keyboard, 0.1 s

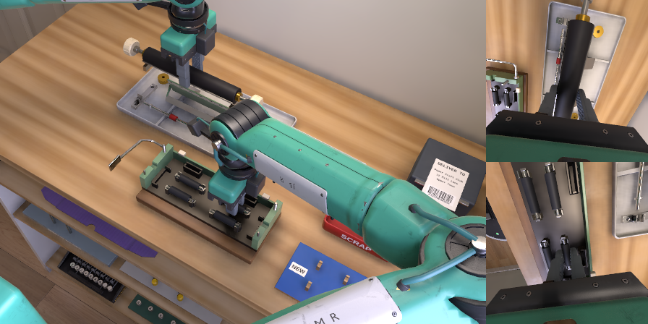R 24 764 460, -1 100 0, 50 0 86, 13. L -66 679 697, 0 100 -1, 50 1 86, 35. Base. Camera 812, 4 81 59, 100 -5 0

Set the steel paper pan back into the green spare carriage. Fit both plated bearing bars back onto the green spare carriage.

R> f1 z15 L> x35
